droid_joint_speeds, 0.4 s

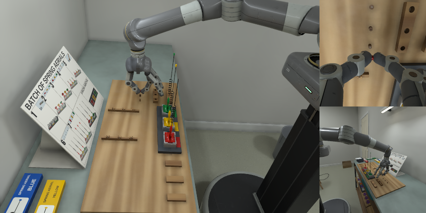R joints 55 89 69 65 128 -92 39, 666 -277 79, -9 0 -100, -99 6 9, 1, tips 0 -14 176, 30 98 175, 0 10 178, -30 96 176. Torso joints 913. Base. Camera 709 673 708, -12 -79 -60, -99 9 8

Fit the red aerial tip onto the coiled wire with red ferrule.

[0.10, -0.37, 0.09, 0.24, 0.35, -0.24, 0.18, 1.00, 0.000, 0.000, 0.000, 0.000, 0.000, 0.000, 0.000, 0.000, 0.000, 0.000, 0.000, 0.000, 0.000, 0.000, 0.000, 0.000]
